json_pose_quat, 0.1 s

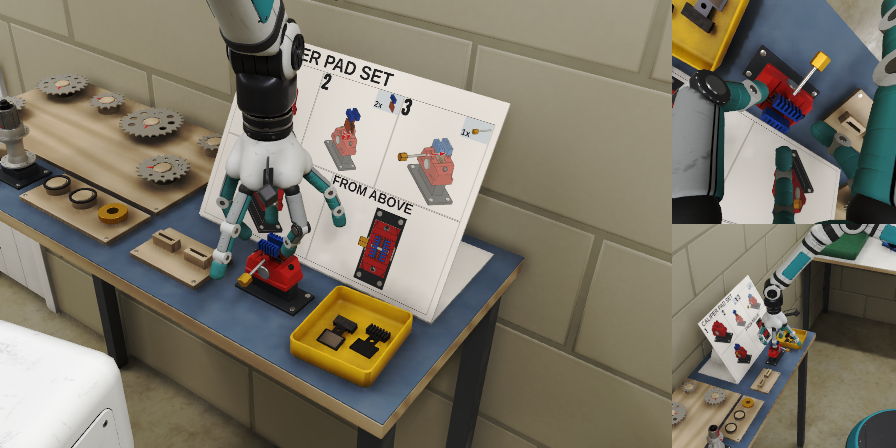R 665 52 101, -2 -1 -100, 49 87 -2, 60, tips 0 -35 146, 102 -33 138, 21 28 147, -26 35 147, -90 -29 143. Base. Camera -46 -294 662, 77 28 -57, 36 -93 3
{"arm": {"position": [0.665, 0.052, 0.101], "rotation": [0.008, -0.254, -0.967, 0.007], "gripper": 0.060, "thumb": [0.000, -0.035, 0.146], "index": [0.102, -0.033, 0.138], "middle": [0.021, 0.028, 0.147], "ring": [-0.026, 0.035, 0.147], "little": [-0.090, -0.029, 0.143]}, "base": [0.000, 0.000, 0.000]}

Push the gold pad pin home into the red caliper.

{"arm": {"position": [0.650, 0.054, 0.110], "rotation": [-0.014, -0.199, -0.980, 0.008], "gripper": 0.041, "thumb": [0.000, -0.025, 0.146], "index": [0.113, -0.037, 0.129], "middle": [0.014, 0.019, 0.147], "ring": [-0.020, 0.026, 0.147], "little": [-0.113, -0.037, 0.129]}}
